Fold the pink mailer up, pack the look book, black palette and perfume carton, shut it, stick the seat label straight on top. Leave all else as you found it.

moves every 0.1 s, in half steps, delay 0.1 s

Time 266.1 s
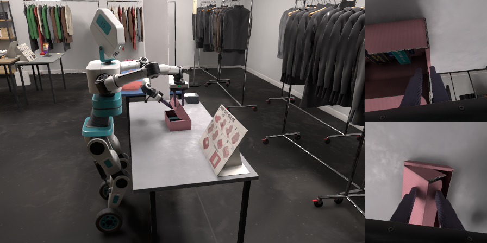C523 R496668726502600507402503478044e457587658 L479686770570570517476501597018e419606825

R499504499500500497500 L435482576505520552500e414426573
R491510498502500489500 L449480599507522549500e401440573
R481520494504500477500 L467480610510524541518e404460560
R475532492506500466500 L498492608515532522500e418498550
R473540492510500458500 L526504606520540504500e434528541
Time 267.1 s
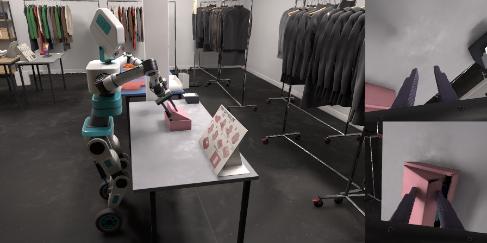C523 R486683724553583519419556482044e455583650 L480684824552584512539464584036e382603850

R477522493492500530500e505518486 L539510604529540494500
R483514495490500547500e502510489 L540510602532540494500
R484518497488500553500e506516500 L540510602531540495500e496520502
R489522501490500547500e510528509 L540512602531540495500e503522497
R489526501492500536500e511534512 L537512603532540494500e514512499
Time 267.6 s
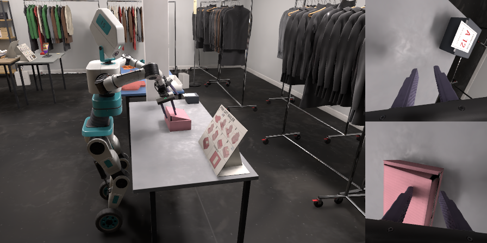C523 R481688723519598511405521479060e457589649 L491688853561578513564442551036e380607850

R492530501496498526500e511536512 L537508594531536495500
R494532500497498516500e508528512 L533508586528532495500
R499526501499500507500 L530506572525528496500
R499516501 L522506560520522496500
R500492500 L513504533513512498500
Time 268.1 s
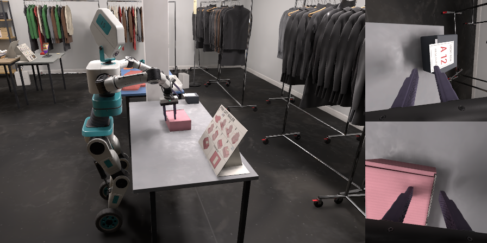C523 R480694723506599508403508478060e458594651 L499689875568572512571431516036e386612849

R501472499500500503468 L505504512506504500500
R526452489506500505500
R555444474513500509500
R569444465516500512500
R567450466515498510500
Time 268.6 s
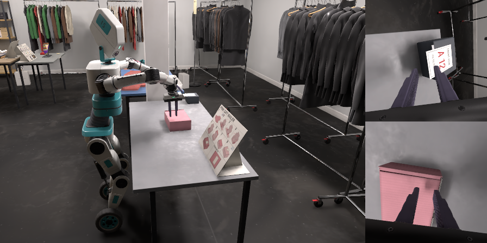C523 R490682718500599516402503478028e457594642 L500690876568572513571430513036e387613848

R556458473512498508500 L500500500
R543468479510500506500
R525480487
R510494495501500501500
hold
